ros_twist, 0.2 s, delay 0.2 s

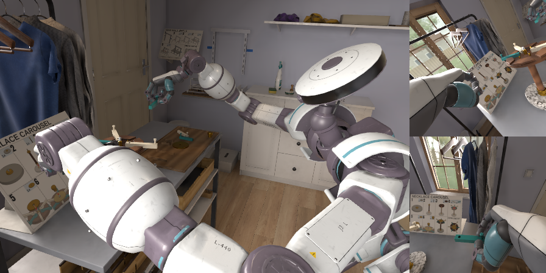R 749 -390 1109, 20 47 -86, 93 -37 2, 0, tips 25 44 132, 29 72 135, 9 56 78. L 912 202 1064, 24 -23 -94, -66 67 -33, 0, tips 45 -96 117, 40 -136 150, 7 -49 81. Base. Camera 539 864 1469, 0 -93 -37, -100 -1 4

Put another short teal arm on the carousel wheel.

right_twist: {linear: {x: 0.017, y: 0.244, z: 0.016}, angular: {x: -0.06, y: 0.01, z: -0.26}}
right_gripper: {position: 0.000}
right_thumb: {thumb_x: 0.000, thumb_y: 0.000, thumb_z: 0.000}
right_index: {index_x: 0.000, index_y: 0.000, index_z: 0.000}
right_middle: {middle_x: 0.000, middle_y: 0.000, middle_z: 0.000}
left_twist: {linear: {x: 0.000, y: 0.000, z: 0.000}, angular: {x: 0.00, y: 0.00, z: 0.00}}
left_gripper: {position: 0.000}
left_thumb: {thumb_x: 0.000, thumb_y: 0.000, thumb_z: 0.000}
left_index: {index_x: 0.000, index_y: 0.000, index_z: 0.000}
left_middle: {middle_x: 0.000, middle_y: 0.000, middle_z: 0.000}
cmd_vel: {linear: {x: 0.000, y: 0.000}, angular: {z: 0.00}}
